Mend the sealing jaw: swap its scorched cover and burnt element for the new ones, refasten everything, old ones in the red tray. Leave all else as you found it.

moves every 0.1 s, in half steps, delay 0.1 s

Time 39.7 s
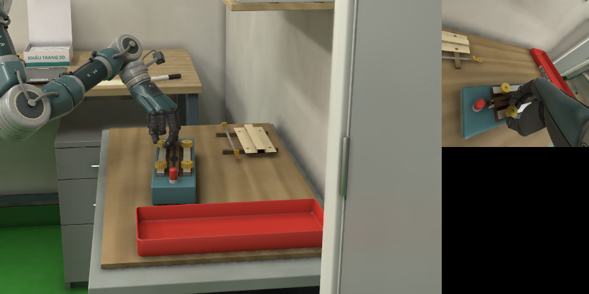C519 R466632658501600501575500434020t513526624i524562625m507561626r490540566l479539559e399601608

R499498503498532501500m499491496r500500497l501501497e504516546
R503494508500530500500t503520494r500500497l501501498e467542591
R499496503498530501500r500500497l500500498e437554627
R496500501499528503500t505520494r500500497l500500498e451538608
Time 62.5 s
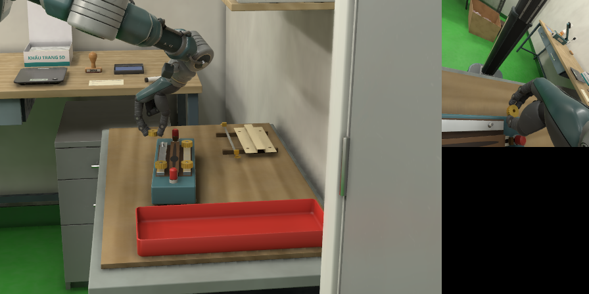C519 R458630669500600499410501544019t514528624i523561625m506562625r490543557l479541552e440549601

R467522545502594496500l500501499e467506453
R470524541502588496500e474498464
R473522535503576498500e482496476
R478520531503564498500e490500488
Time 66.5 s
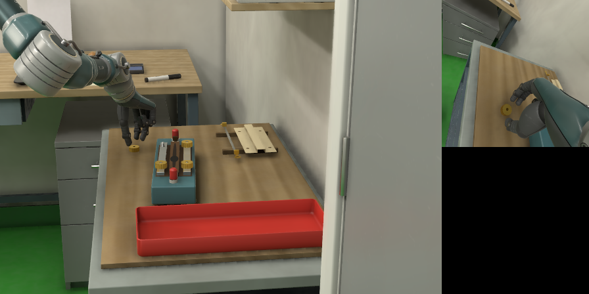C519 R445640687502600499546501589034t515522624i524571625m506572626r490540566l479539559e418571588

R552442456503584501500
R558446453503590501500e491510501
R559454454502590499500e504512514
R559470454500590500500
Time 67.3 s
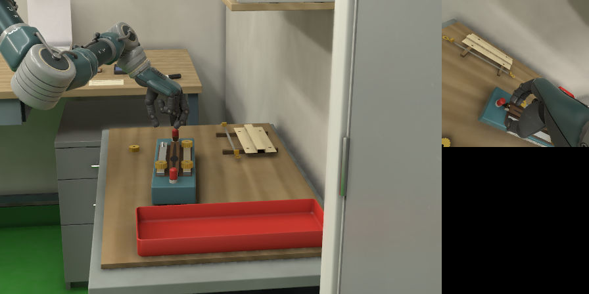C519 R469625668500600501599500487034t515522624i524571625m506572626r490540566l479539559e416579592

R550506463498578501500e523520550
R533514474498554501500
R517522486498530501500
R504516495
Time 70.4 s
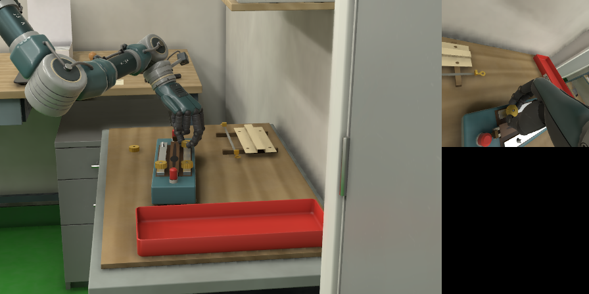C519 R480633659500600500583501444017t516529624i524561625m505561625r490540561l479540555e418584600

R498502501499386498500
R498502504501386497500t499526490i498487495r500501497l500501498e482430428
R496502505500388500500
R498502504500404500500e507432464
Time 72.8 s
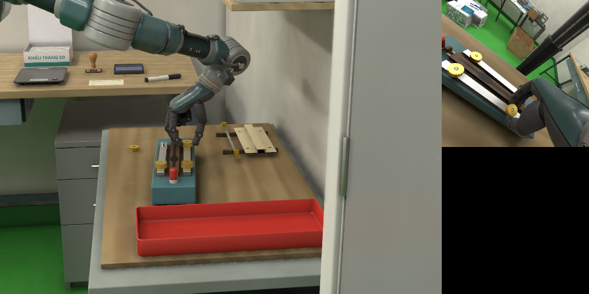C519 R479633659500600500400500499021t516527624i524562625m506563626r490542556l478542551e444557617

R498500504500614500500i500506500m500504499e459510419
R497500507502616499500
R499500506502616499500i500505501m500500499
R501500502502614499500e439496414
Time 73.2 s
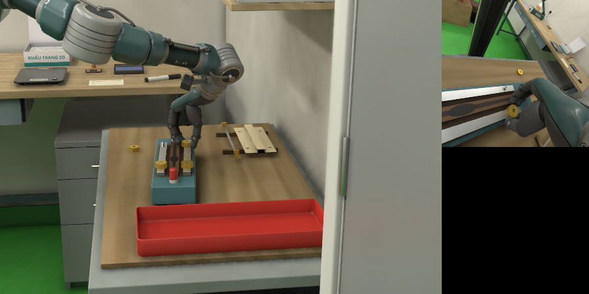C519 R479633659500600500431500573029t516524624i524565624m507571626r490542556l478542551e436560600

R507500503501608497500t503503500i500506501m498497499r500499505l500498504
R510500505501602497500t506510499i500500501m497493498r500498509l501498508
R517502503499592496500t502516497i500496500m496490497r500499506l501499505
R517500501499582496500t503519495i499493499m496488496r500501499l500501499
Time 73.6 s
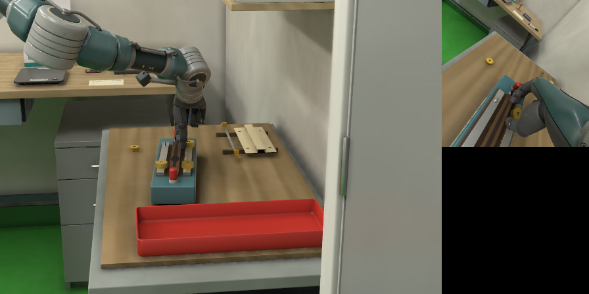C519 R477633659498600500501501600031t513525624i523567625m510574626r490540561l478540555e424558585

R516500499499576496500t507512497r500500497l500500498
R514500496499572496500t501488502i501506501m497497499r500500502l500500502e475502480
R501500502501570497500t498483504m499503502r500499505l500500502e468530488
R497500499499572498500t497483504m499503502l500500502e459558496
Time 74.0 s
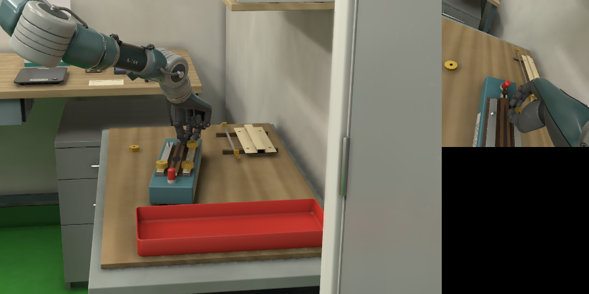C519 R479633660499600500553501585011t518538621i523562624m507566624r490540562l479540556e419557580

R496500501499576498500t499495502i500500501m499502501l500499502e456578510
R497502499497588499500t500505500i500496500e462590525
R499504498497604499500t500509500i500495500m500498499
R497502499499614498500i500494500
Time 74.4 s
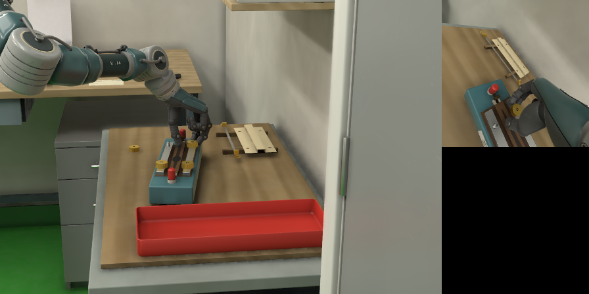C519 R480632659499600501590500544029t514525625i524566626m506573626r490540566l478539559e411571581

R496502498499618498500t501506500i500499500m500497499
R495502496498618501500t501506500
R492502496497614502500t501505500i499499499e525556601
R489502498497578502500t500505500m500498499
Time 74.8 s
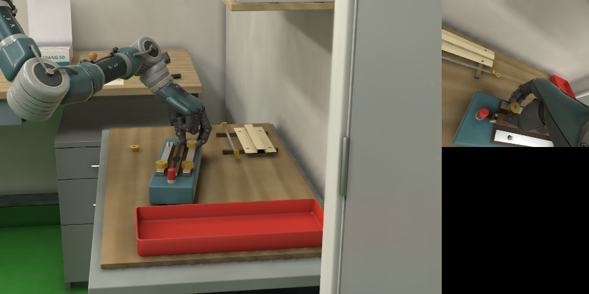C519 R481632660501600502593500463021t515534625i525568627m506574626r490540566l478539559e412587597

R490502499497534502500t500502499i498493498m500498499
Rt501512496i497486497m500493498r500501499l501500499
Rt502521491i496481495m500489496r500500497l501500497
R492502503t502522491m499490497r500500498l501500498
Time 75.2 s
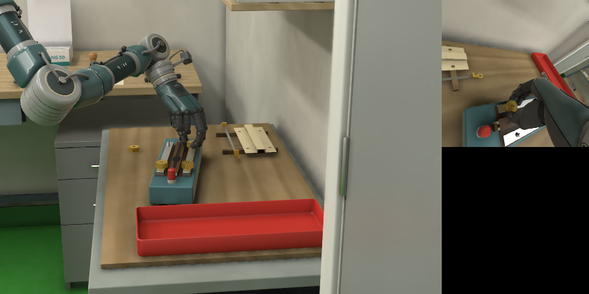C519 R481632659501600501575500433018t515537624i526570627m506570625r490540566l479539559e414591606

Rt501508497i498493498m500498499r500499500l500500501
Rt500498501i500501500m500503501r500500502
Rt500497501i500501500m501505501
Rt500496501i500501500m500504501
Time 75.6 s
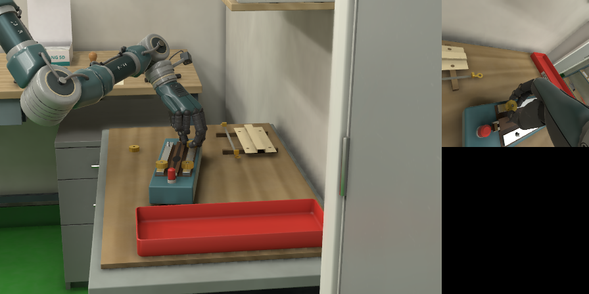C519 R480633659501600501575500433017t515538624i526572627m506568624r491540565l479539559e414592606

Rt500496500i500501500m500504500
Rt500493500i499503499m500505500
Rt499482500i498505499m500507500
Rt499480499i497503498m500504500
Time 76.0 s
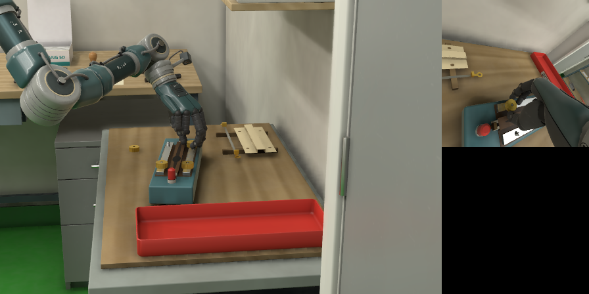C519 R480633659500600501575500433024t516536624i526575627m506574625r491540565l479539559e414592606

Rt499481499i499499499m500501500
Rt500488499i500496500m500498500
Ri500495500m500497500
Rt500504501m500496500
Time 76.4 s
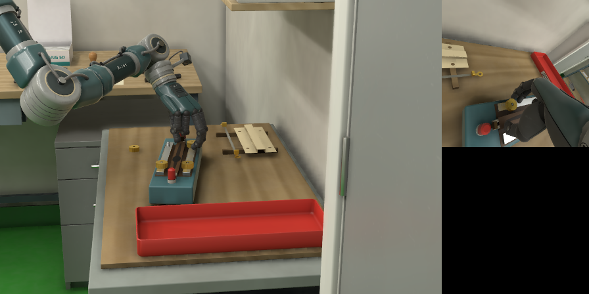C519 R480633659500600500575500434047t515515623i524576625m506578625r491540565l479539559e414592607

Rt500507501i499496500
Rt500507501i499496500
Rt500507500i499495500
Rm500498500
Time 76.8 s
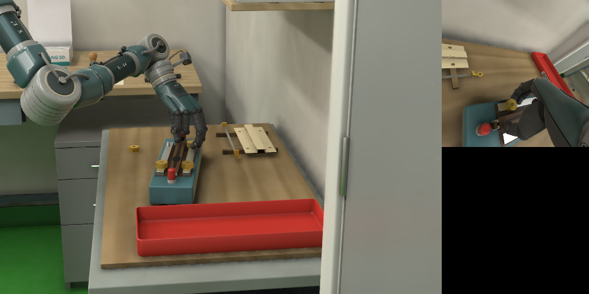C519 R480633659500600500575500434042t515518624i524575626m506574625r491540565l479539559e415592607

R498492501t501505500i500494499
R498478501t501502500i500495499m500499500
R504468502t500502500m500499500
R512466500t500506499i499495499m500497499r499501499l500500499
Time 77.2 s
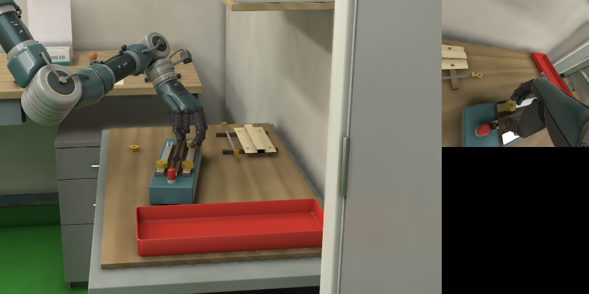C519 R480631659500600500575501434035t515523624i524573626m506572625r491540565l479539559e415591606

R515484497t500499500i500501500m500499500r499500501l500500501
R511506498r500500501l500500501
R504514499m500501501
hold
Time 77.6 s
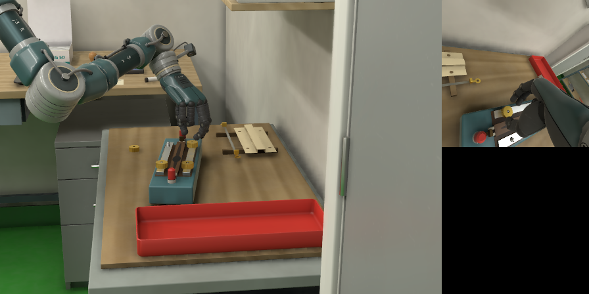C519 R483628658500600500575500434032t515524624i524571625m506571625r490540566l479539560e417590607

hold
R498506504
R498514504
R497518502
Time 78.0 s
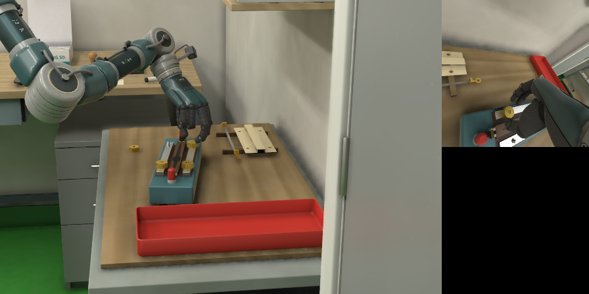C519 R483629658500600500575500434034t515522624i524571625m506571625r490540566l479539560e416590607

R498516501
R498510501
hold
hold
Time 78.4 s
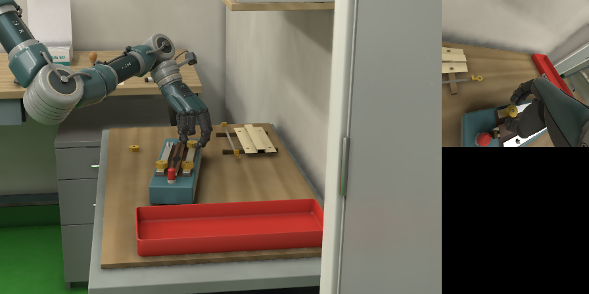C519 R483633658500600500575500434034t515522624i524571625m506571625r490540566l479539560e416591607

Rt500505500i500496500m500495500
hold
Ri500496500m500495500
Rt500504500i500496500m500495500
Ri500496500m500495500
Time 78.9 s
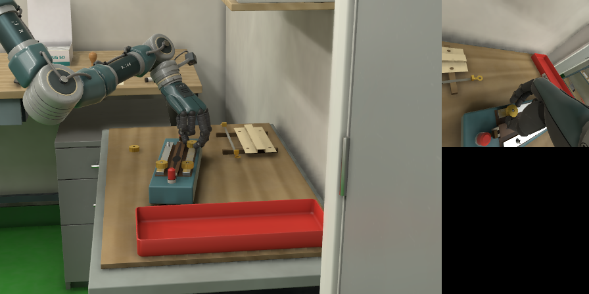C519 R483633658500600500575500434026t515526624i524567625m506566625r490540566l479539560e415591607

Rt500499500i500496500m500495500
Ri500496500m500494500
Ri500496500m500500499
Ri500496500
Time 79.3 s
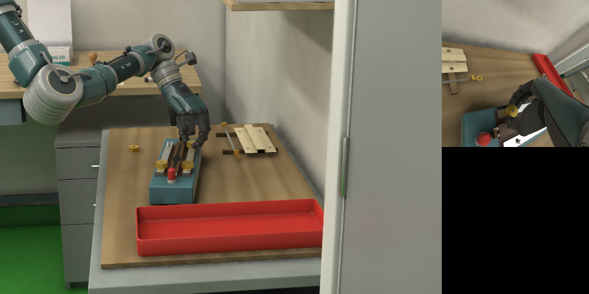C519 R483633658500600500575500434022t515526624i524563625m506562626r490540566l479539560e416591607

Ri500498500
Rt501511498i499496499m500493498r500500499l500500499
Rt501518495i498492497m500489497r500500497l501500497
hold
Rt501518495i499491497m499490496r500500497l501501497
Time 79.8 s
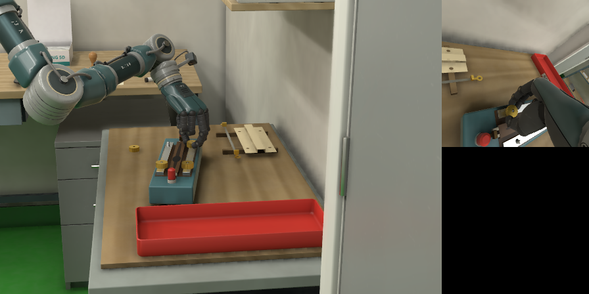C519 R483633658500600500575500434019t515527624i524561625m507561625r490540565l479539559e415591607

Rr500500497l501500497
Rt501519495r500500497l500500498
Rt501519494i498491497m500490496r500500497l500500498
R498498504500474500500t501518495i498492497r500500497l500500498
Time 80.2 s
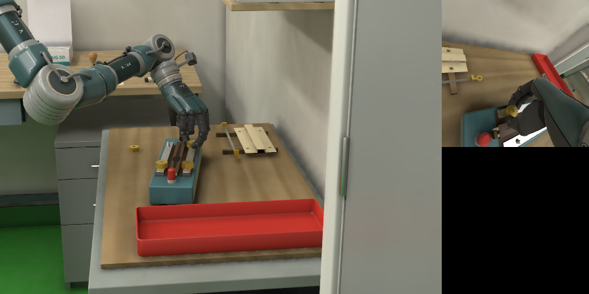C519 R483633658500600500575500434018t515528624i524560625m506560625r491540561l479539555e415591607

R498500504500430500500t501516495l500501498e486466431
R498500504500398500500i499493497m499491496r500501498l500501498
R497500502500388500500
R498500504502388499500i499492497m499490496r499501499l500501499e483430416
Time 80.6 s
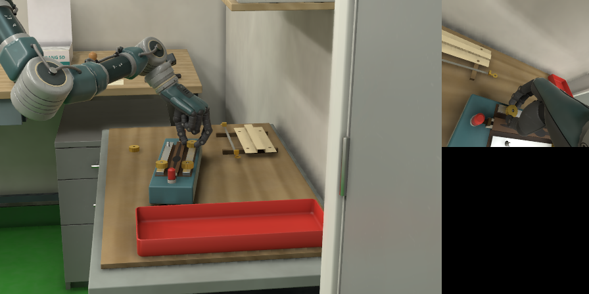C519 R483633658499600500598501481018t516528624i524561625m506560625r491540558l479540552e413585596

R496500505502388499500t500516495i498491497r499501499l500501499
R496500505502396499500e514416448
R496500505502412499500m500491496r500501499l500501499e530412466
R497500502502424499500e538416482
